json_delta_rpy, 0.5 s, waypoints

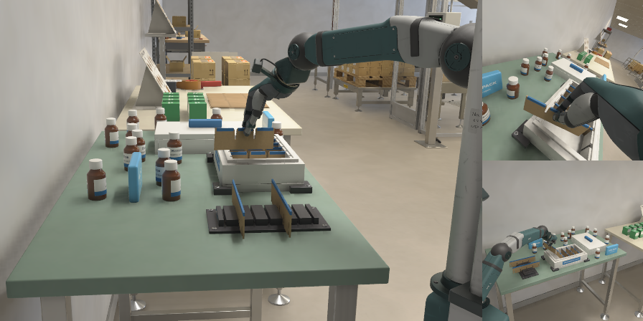R -14 769 142, -31 17 -93, 34 94 6, 0, tips 15 39 124, 17 53 126, 7 45 64. Base. Camera -737 -227 393, 56 79 -26, 82 -58 2

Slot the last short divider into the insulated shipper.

{"arm": {"position": {"x": 0.3, "y": 0.2, "z": -0.1}, "thumb": {"thumb_x": 1.0, "thumb_y": 7.1, "thumb_z": -2.1}, "index": {"index_x": 1.0, "index_y": -6.5, "index_z": -3.0}, "middle": {"middle_x": 0.0, "middle_y": 0.0, "middle_z": -0.1}}, "base": {"forward": -81.2, "left": 5.7, "turn_left": -8.2}}
